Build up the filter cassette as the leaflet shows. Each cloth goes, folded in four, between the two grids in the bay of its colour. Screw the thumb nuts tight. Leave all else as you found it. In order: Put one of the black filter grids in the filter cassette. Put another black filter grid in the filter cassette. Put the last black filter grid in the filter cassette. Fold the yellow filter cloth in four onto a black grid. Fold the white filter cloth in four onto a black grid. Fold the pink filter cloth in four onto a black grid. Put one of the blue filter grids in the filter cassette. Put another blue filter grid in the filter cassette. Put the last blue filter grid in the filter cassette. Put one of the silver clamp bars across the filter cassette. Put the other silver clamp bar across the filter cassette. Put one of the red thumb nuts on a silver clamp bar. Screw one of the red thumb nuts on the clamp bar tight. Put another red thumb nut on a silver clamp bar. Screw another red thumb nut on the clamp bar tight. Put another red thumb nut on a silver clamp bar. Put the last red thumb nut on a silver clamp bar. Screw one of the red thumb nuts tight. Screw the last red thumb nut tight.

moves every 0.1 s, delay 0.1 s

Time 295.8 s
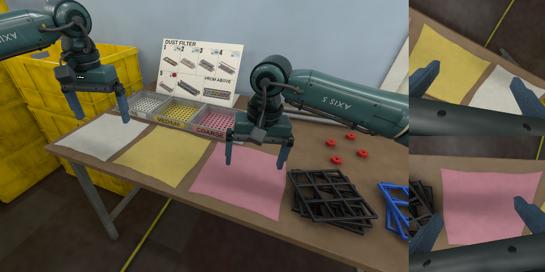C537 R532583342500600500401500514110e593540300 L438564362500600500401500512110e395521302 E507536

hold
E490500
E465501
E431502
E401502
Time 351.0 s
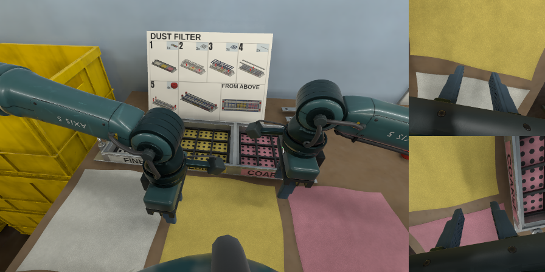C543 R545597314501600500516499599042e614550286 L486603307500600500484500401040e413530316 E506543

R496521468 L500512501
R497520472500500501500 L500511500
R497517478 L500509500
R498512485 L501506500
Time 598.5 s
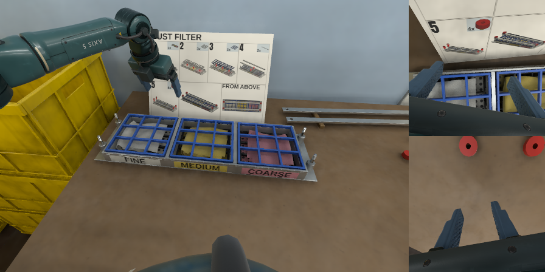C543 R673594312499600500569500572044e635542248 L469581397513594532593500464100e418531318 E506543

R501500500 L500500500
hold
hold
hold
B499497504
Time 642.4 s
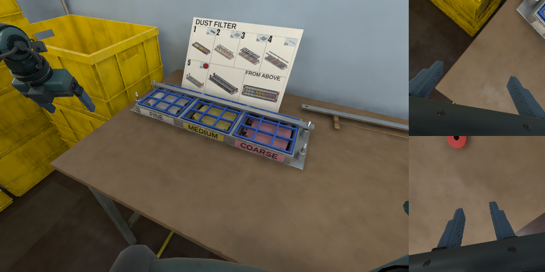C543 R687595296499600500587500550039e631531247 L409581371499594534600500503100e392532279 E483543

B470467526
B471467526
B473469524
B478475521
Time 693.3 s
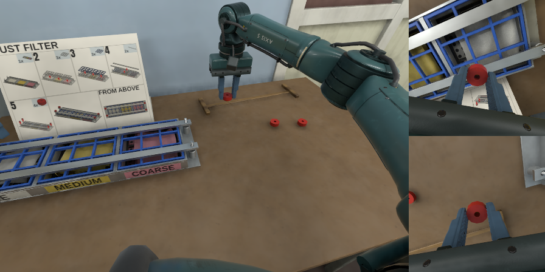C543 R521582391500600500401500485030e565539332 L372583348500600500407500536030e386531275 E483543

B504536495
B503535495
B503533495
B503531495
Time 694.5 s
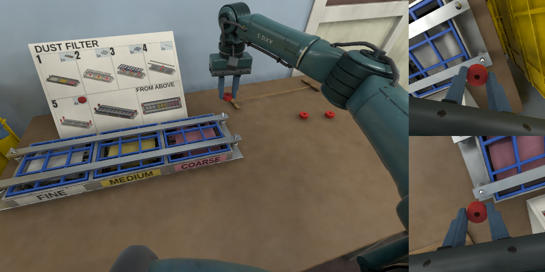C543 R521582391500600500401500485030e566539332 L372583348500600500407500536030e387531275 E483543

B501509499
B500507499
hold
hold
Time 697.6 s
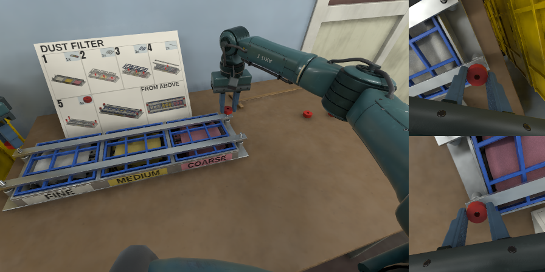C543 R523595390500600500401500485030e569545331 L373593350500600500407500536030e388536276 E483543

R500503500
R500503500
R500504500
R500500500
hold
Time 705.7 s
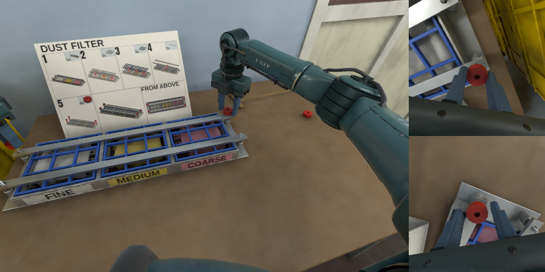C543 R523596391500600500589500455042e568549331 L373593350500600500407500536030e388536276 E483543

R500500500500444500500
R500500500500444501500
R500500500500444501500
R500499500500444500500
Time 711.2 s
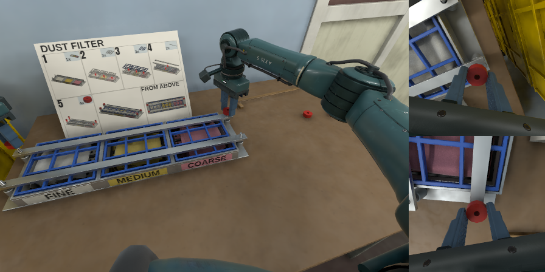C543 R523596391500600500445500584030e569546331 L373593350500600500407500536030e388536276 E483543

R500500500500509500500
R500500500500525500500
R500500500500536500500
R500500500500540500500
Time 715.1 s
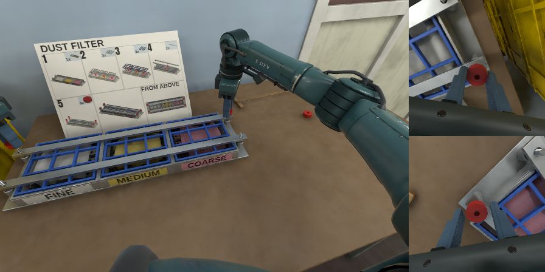C543 R523596391500600500471500404047e568551331 L373593350500600500407500536030e388536276 E483543

hold
hold
R500500500500487500500
R500500500500463500500
R501500500500445500500
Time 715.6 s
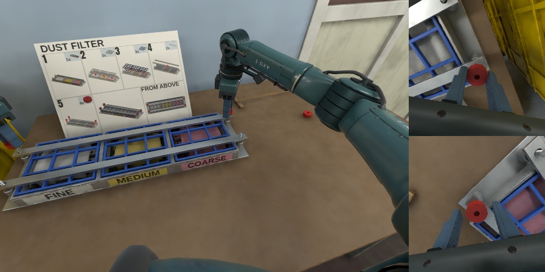C543 R523597390500600500477500403047e568550331 L373593350500600500407500536030e388536276 E483543

R501500500500439500500
R500500500500438500500
R500500500500438500500
R500500500500438500500
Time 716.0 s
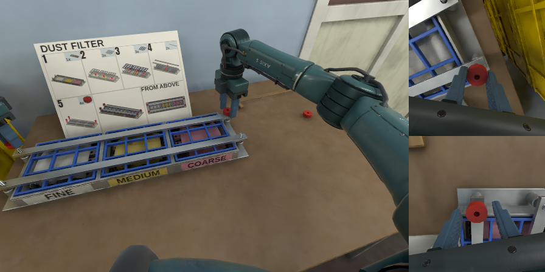C543 R523597390500600500566500425047e568549331 L373593350500600500407500536030e388536276 E483543

R500500500500438500500
R499500500500438500500
R500499500500438501500
R500500500500438501500
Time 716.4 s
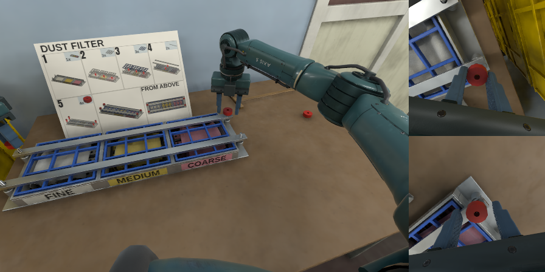C543 R523597391500600500600500493047e568548331 L373593350500600500407500536030e388536276 E483543

R500500500500438500500
R500500500500438500500
R500500500500438500500
R500500500500452500500
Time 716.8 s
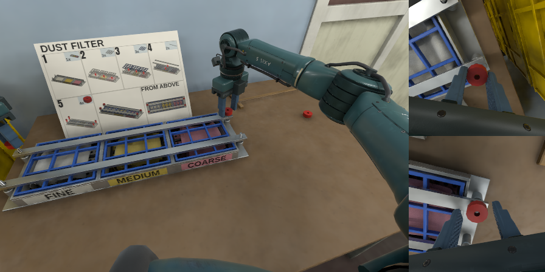C543 R523596390500600500567500574047e568546331 L373593350500600500407500536030e389536276 E483543

R499500500500475500500
R500500500
hold
hold
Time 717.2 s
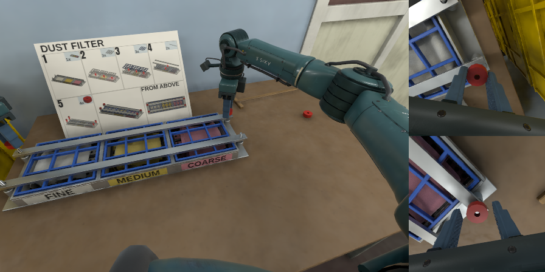C543 R523597390500600500529500596047e568546331 L373593350500600500407500536030e388536276 E483543

hold
R500500500500500500495
hold
hold
R500500500500500500495
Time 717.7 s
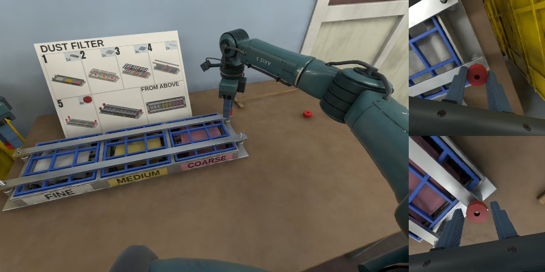C543 R523597390500600500529500596042e568546331 L373593350500600500407500536030e388536276 E483543

hold
R500500500500500500495
hold
R500500500500500500495
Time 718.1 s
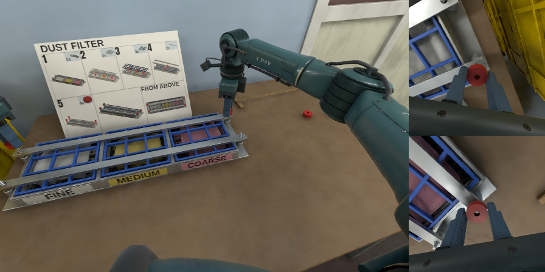C543 R523597390500600500529500596032e568546331 L373593350500600500407500536030e388536276 E483543

hold
hold
hold
R500500500500500500495
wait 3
R500500500500509500500
R500500500500525500500
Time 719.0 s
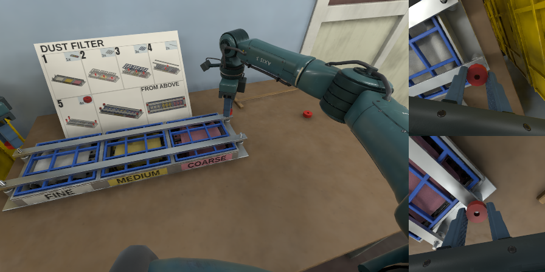C543 R523597390500600500533500594030e568546331 L373593350500600500407500536030e388536276 E483543

R500500500500537500500
R500500500500541500500
R500500500500541500500
R500500500500541500500
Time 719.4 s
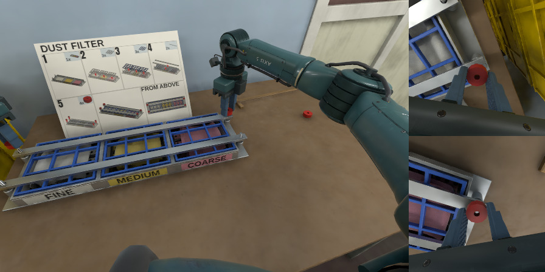C543 R523597390500600500578500563030e568547331 L373593350500600500407500536030e388536276 E483543

R500500500500542500500
R500500500500541500500
R500500500500541500500
R500500500500541500500
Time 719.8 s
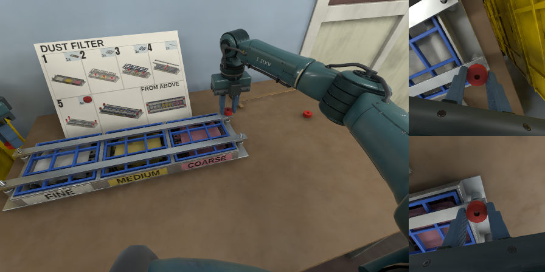C543 R523597390500600500600500508030e568547331 L373593350500600500407500536030e388536276 E483543

R500500500500541500500
R500500500500542500500
R500500500500541500500
R500500500500541500500
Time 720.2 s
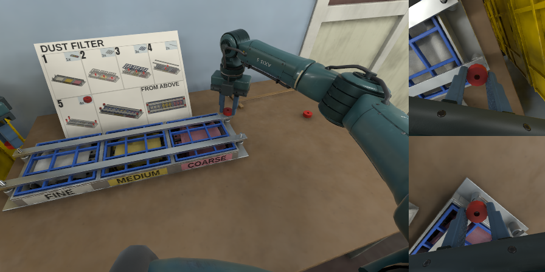C543 R523597390499600500587500450030e568548331 L373593350500600500407500536030e388536276 E483543

R500500500500541500500
R500500500500541500500
R500500500500541500500
R500500500500542500500
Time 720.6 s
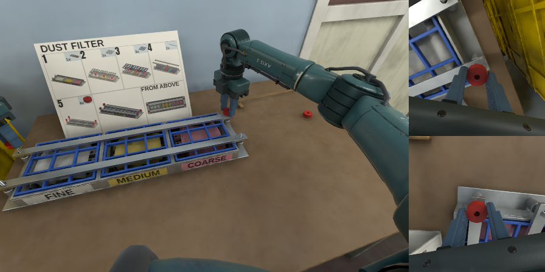C543 R523597390500600500544501410030e568549331 L373593350500600500407500536030e388536276 E483543

R500500500500542500500
R500500500500541500500
R500500500500541500500
R500500500500532500500
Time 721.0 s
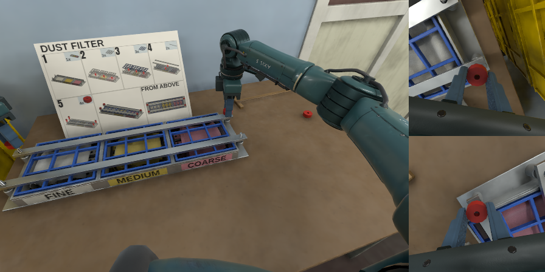C543 R523597391500600501485501401030e568550331 L373593350500600500407500536030e388536276 E483543

R500500500500516500500
hold
hold
R500500500500500500517
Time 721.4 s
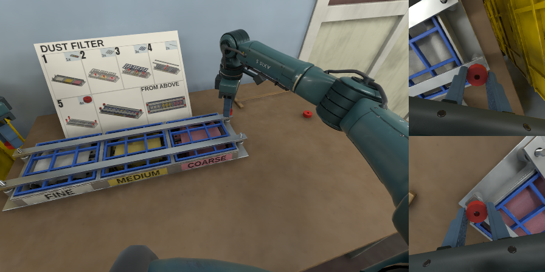C543 R523597391500600501471501404030e568550331 L373593350500600500407500536030e388536276 E483543

hold
hold
hold
hold
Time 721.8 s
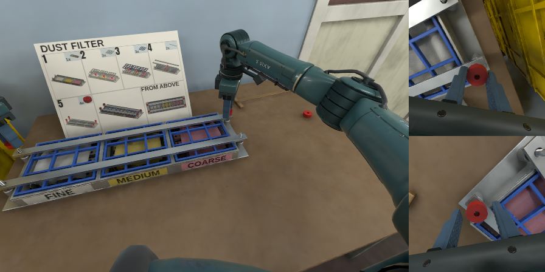C543 R523597391500600501471501404047e568550331 L373593350500600500407500536030e388536276 E483543

hold
R500500500500487500500
R500500500500463500500
R500500500500445500500
R500500500500439500500
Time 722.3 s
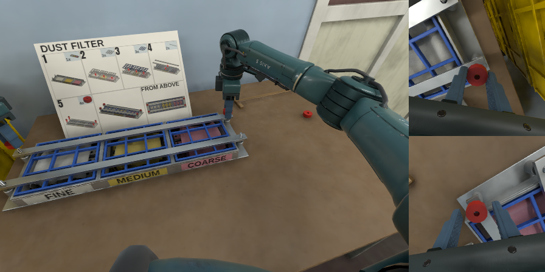C543 R523597390500600500516500401047e568549331 L373593350500600500407500536030e388536276 E483543

R500500500500438500500
R500500500500438500500
R501500500500438500500
R501500501500438500500
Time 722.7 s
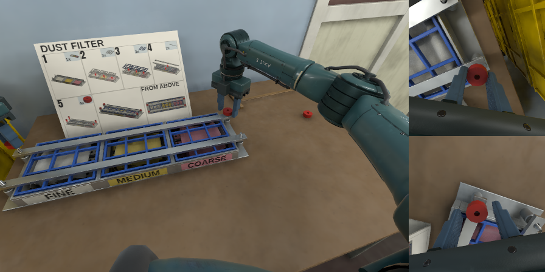C543 R523597390500600500587500451047e568548331 L373593350500600500407500536030e388536276 E483543

R500500500500438500500
R499500500500438500500
R500500500500438501500
R500500500500438501500
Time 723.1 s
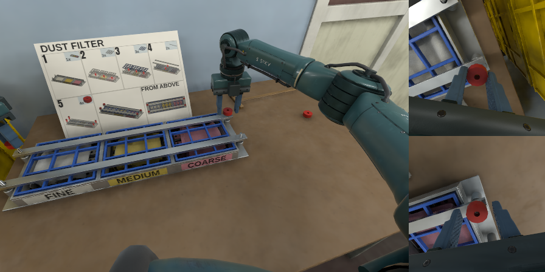C543 R523597391500600499593500538047e568547331 L373593350500600500407500536030e388536276 E483543

R500500499500438500500
R500499500500438500500
R500500500500451500500
R500500500500475500500
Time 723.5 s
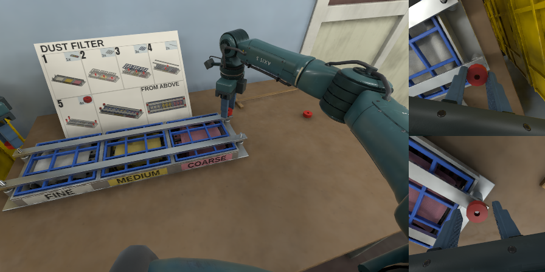C543 R523597391500600499535501594047e568546332 L373593350500600500407500536030e388536276 E483543

hold
hold
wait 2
R500500500500500500495
hold
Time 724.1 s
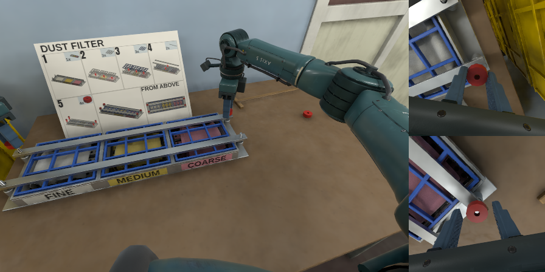C543 R523597390500600499529501596047e568546332 L373593350500600500407500536030e388536276 E483543

R500500500500500500495
R500500500500500500495
hold
R500500500500500500495
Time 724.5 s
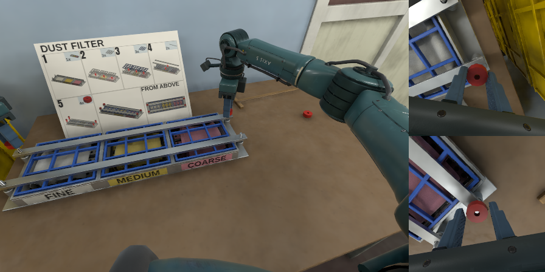C543 R523597390500600499529501596037e568546332 L373593350500600500407500536030e388536276 E483543

hold
R500500500500500500495
hold
hold
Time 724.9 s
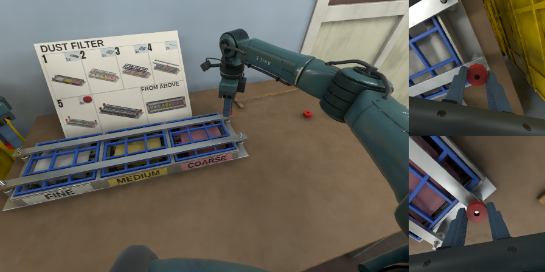C543 R523597390500600499529500596031e568546332 L373593350500600500407500536030e388536276 E483543

hold
R500500500500500500495
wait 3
R500500500500509500500
R500500500500525500500
R500500500500537500500
R500500500500541500500
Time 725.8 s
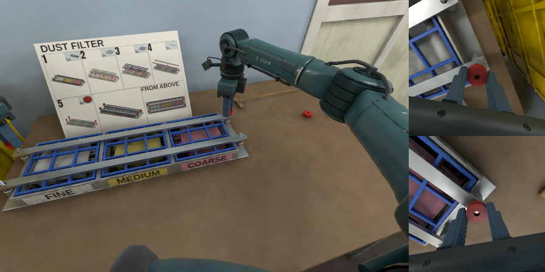C543 R523597390500600499544500590030e568546332 L373593350500600500407500536030e388536276 E483543

R500500500500541500500
R500500500500541500500
R500500500500541500500
R500500500500541500500
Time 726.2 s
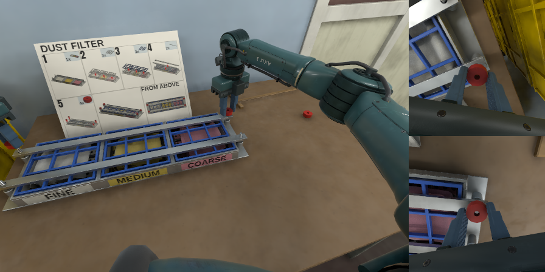C543 R523597390500600499586501550030e568547331 L373593350500600500407500536030e388536276 E483543

R500500500500541500500
R500500500500541500500
R500500500500542500500
R500500500500542500500
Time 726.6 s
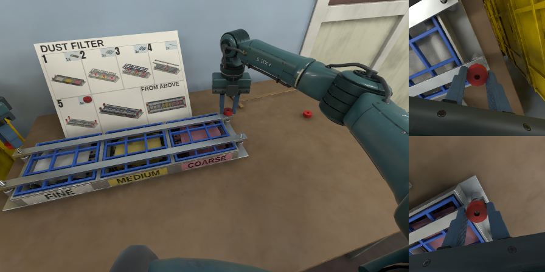C543 R523597390499600500599501485030e569547331 L373593350500600500407500536030e388536276 E483543

R500500500500541500500
R500500500500541500500
R500500500500541500500
R500500500500541500500
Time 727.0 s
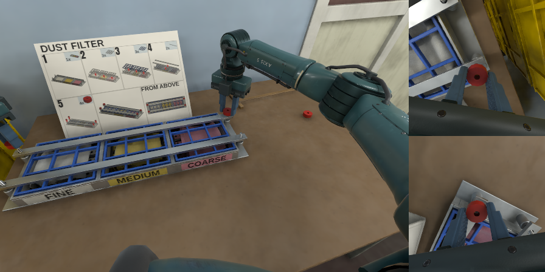C543 R523597390499600500578501438030e569548331 L373593350500600500407500536030e388536276 E483543

R500500500500541500500
R500500500500541500500
R500500500500541500500
R500500500500542500500
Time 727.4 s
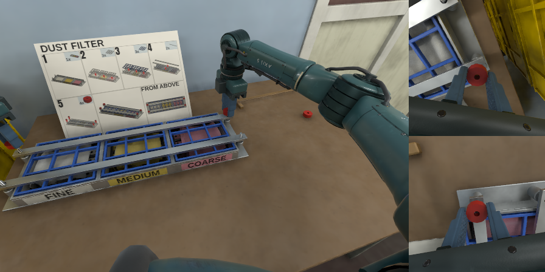C543 R523597391499600501523501403030e569549331 L373593350500600500407500536030e388536276 E483543

R500500500500541500500
R500500500500532500500
R500500500500516500500
hold
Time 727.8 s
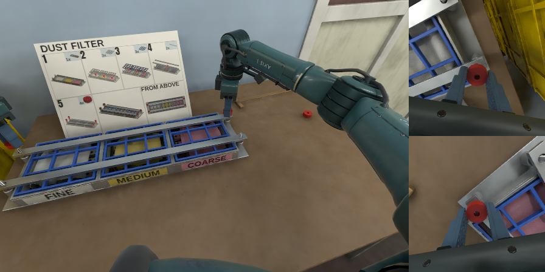C543 R523597391500600501472501404030e568550331 L373593350500600500407500536030e388536276 E483543

hold
R500500500500500500517
hold
hold
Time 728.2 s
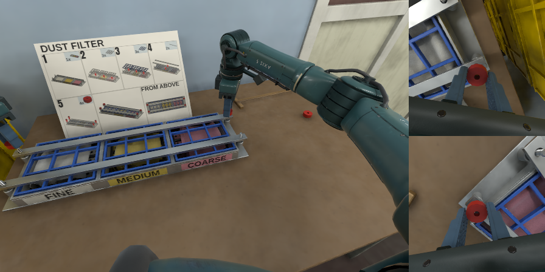C543 R523597391500600501471501404039e568550331 L373593350500600500407500536030e388536276 E483543

hold
hold
hold
R500500500500487500500
R500500500500463500500
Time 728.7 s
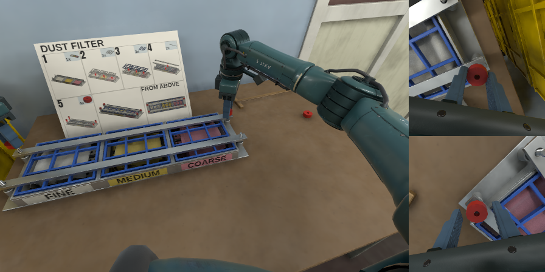C543 R523597391500600501473501404047e568550331 L373593350500600500407500536030e388536276 E483543

R500500500500445500500
R500500500500439500500
R500500500500438500500
R500500500500438500500
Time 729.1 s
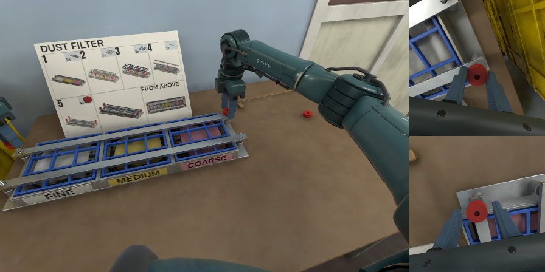C543 R523597390499600500548501412047e569548331 L373593350500600500407500536030e388536276 E483543

R500500500500438500500
R500500500500438500500
R500500500500438500500
R500500500500438500500
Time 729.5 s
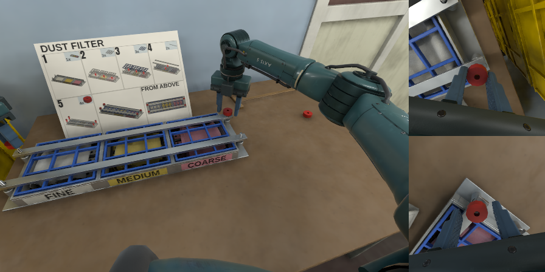C543 R523597390499600500598500482047e568547331 L373593350500600500407500536030e388536276 E483543

R500500500500438500500
R500500500500438501500
R500499500500438501500
R501500500500438500500
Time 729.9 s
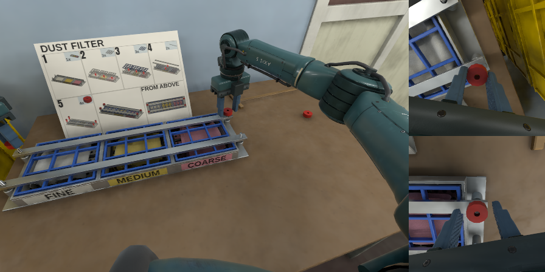C543 R523597390499600499575501566047e568546332 L373593350500600500407500536030e388536276 E483543

R500500500500451500500
R500500500500475500500
hold
hold
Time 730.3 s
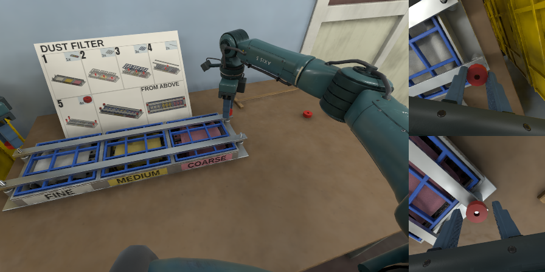C543 R523597391500600499528501596047e568546332 L373593350500600500407500536030e388536276 E483543

hold
hold
R500500499500500500495
hold
R500500500500500500495
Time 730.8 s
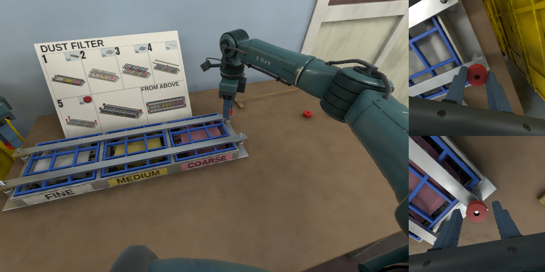C543 R523597390500600499528501596042e569546332 L373593350500600500407500536030e388536276 E483543

hold
R499500500500500500495
hold
R500500500500500500495
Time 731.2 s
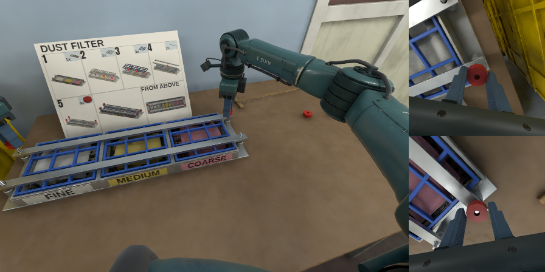C543 R523597390500600499529501596034e568546332 L373593350500600500407500536030e388536276 E483543

hold
R500500499500500500495
hold
R500500500500500500495
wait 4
R500500500500509500500
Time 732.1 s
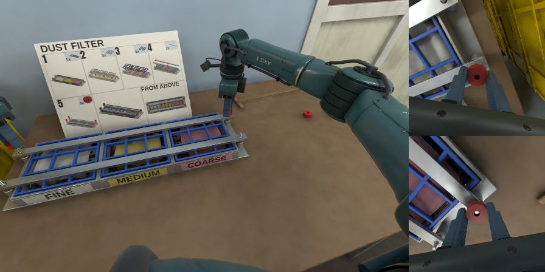C543 R523597391500600500528500596030e568546332 L373593350500600500407500536030e388536276 E483543

R500500500499525500500
R500500500499537500500
R500500500500541500500
R500500500500541500500
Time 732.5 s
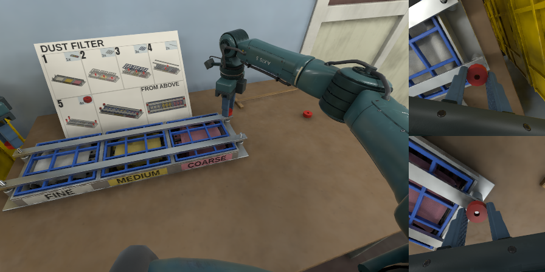C543 R523597391500600499562501578030e568546332 L373593350500600500407500536030e388536276 E483543

R500500500500541500500
R500500500500541500500
R500500500500541500500
R500500500500541500500
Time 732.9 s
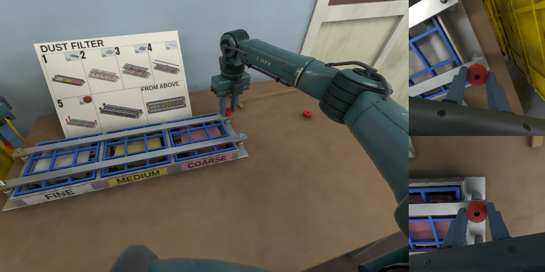C543 R523597391499600499595501530030e568547331 L373593350500600500407500536030e388536276 E483543

R500500500500541500500
R500500500500542500500
R500500500500542500500
R500500500500541500500
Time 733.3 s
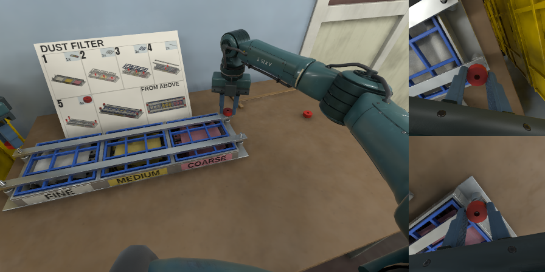C543 R523597391499600500596501471030e569547331 L373593350500600500407500536030e388536276 E483543

R500500500500541500500
R500500500500541500500
R500500500500541500500
R500500500500541500500
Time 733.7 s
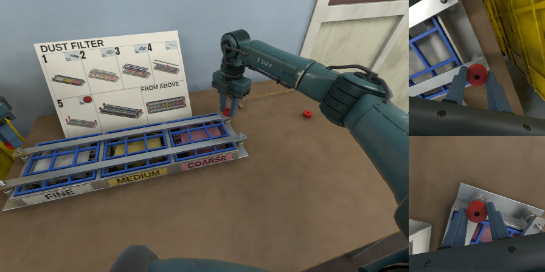C543 R523597391499600500563501422030e569548331 L373593350500600500407500536030e388536276 E483543

R500500500500541500500
R500500500500541500500
R500500500500542500500
R500500500500542500500
